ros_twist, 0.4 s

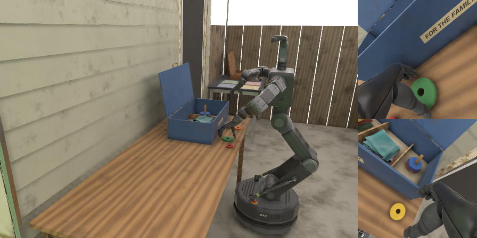R 337 -219 977, -21 0 -98, 98 0 -21, 87, tips 15 -4 124, 21 98 125, 4 98 125, -12 98 122, -28 98 106. L 311 261 811, 0 0 -100, -100 -1 0, 93, tips 15 6 124, 21 -101 126, 4 -101 125, -12 -102 121, -28 -101 104. Base. Camera -21 2176 1572, 33 -89 -31, -94 -35 1

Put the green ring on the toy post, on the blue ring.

right_twist: {linear: {x: 0.000, y: 0.000, z: 0.000}, angular: {x: 0.00, y: 0.00, z: 0.00}}
right_gripper: {position: 0.086}
right_thumb: {thumb_x: 0.000, thumb_y: 0.000, thumb_z: 0.000}
right_index: {index_x: 0.000, index_y: 0.000, index_z: 0.000}
right_middle: {middle_x: 0.000, middle_y: 0.000, middle_z: 0.000}
right_ring: {ring_x: 0.000, ring_y: 0.000, ring_z: 0.000}
right_little: {little_x: 0.000, little_y: 0.000, little_z: 0.000}
left_twist: {linear: {x: -0.002, y: -0.001, z: -0.028}, angular: {x: 0.00, y: 0.00, z: 0.00}}
left_gripper: {position: 0.074}
left_thumb: {thumb_x: 0.000, thumb_y: -0.018, thumb_z: 0.003}
left_index: {index_x: -0.001, index_y: 0.011, index_z: 0.003}
left_middle: {middle_x: 0.000, middle_y: 0.006, middle_z: 0.000}
left_ring: {ring_x: 0.000, ring_y: 0.005, ring_z: 0.000}
left_little: {little_x: 0.000, little_y: 0.004, little_z: 0.001}
cmd_vel: {linear: {x: 0.000, y: 0.000}, angular: {z: 0.000}}
